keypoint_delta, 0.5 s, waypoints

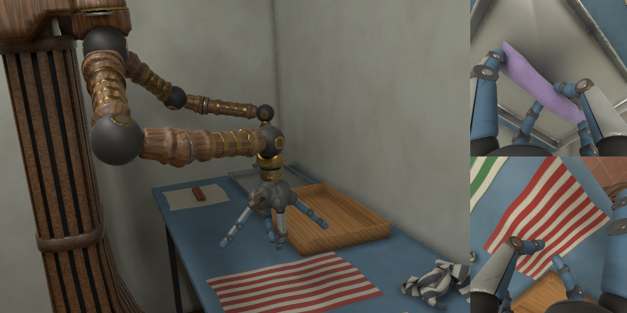R 65 576 1215, 0 100 0, -25 0 97, 28, tips 0 -24 179, 146 0 158, 0 23 179, -146 0 157. L 104 672 2142, 0 100 0, -96 0 -27, 34, tips 0 27 179, 116 0 177, 0 -26 179, -116 0 177. Base. Camera 725, -2 26 97, 100 8 0

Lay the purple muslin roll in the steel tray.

R500500500499500504501500495t500499500i500500500m500500500r500500500 L517512505515501505487501497t500489495i501500500m500515493r500500500
